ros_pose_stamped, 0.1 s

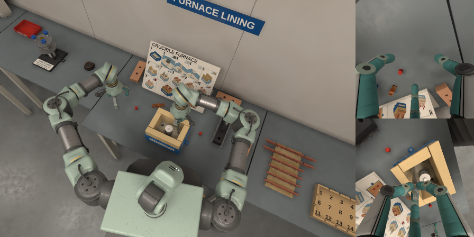R 462 -7 969, 0 1 -100, -27 96 1, 7, tips 0 -11 145, 10 6 146, -11 7 146. L 564 358 881, 1 0 -100, 25 97 0, 94, tips 0 55 147, 48 -28 147, -48 -27 147. Base. Camera -28 -37 1953, 45 3 -89, 19 -98 6
right_pose: {position: {x: 0.4624, y: -0.0066, z: 0.9690}, orientation: {x: 0.136, y: -0.991, z: -0.003, w: 0.001}}
right_gripper: {position: 0.0071}
right_thumb: {thumb_x: 0.0000, thumb_y: -0.0105, thumb_z: 0.1452}
right_index: {index_x: 0.0102, index_y: 0.0056, index_z: 0.1459}
right_middle: {middle_x: -0.0106, middle_y: 0.0065, middle_z: 0.1458}
left_pose: {position: {x: 0.5641, y: 0.3578, z: 0.8807}, orientation: {x: 0.126, y: 0.992, z: 0.000, w: 0.003}}
left_gripper: {position: 0.0944}
left_thumb: {thumb_x: 0.0000, thumb_y: 0.0550, thumb_z: 0.1470}
left_index: {index_x: 0.0478, index_y: -0.0278, index_z: 0.1467}
left_middle: {middle_x: -0.0480, middle_y: -0.0273, middle_z: 0.1468}
base: {forward: 0.0000, left: 0.0000, turn_left: 0.000}

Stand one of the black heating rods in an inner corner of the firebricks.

right_pose: {position: {x: 0.4626, y: -0.0094, z: 0.9667}, orientation: {x: 0.136, y: -0.991, z: -0.005, w: 0.000}}
right_gripper: {position: 0.0211}
right_thumb: {thumb_x: 0.0000, thumb_y: 0.0122, thumb_z: 0.1306}
right_index: {index_x: -0.0199, index_y: -0.0110, index_z: 0.1209}
right_middle: {middle_x: 0.0185, middle_y: -0.0112, middle_z: 0.1209}
left_gripper: {position: 0.0946}
left_thumb: {thumb_x: 0.0000, thumb_y: 0.0548, thumb_z: 0.1469}
left_index: {index_x: 0.0483, index_y: -0.0280, index_z: 0.1464}
left_middle: {middle_x: -0.0484, middle_y: -0.0274, middle_z: 0.1468}
base: {forward: 0.0000, left: -0.0001, turn_left: 0.000}
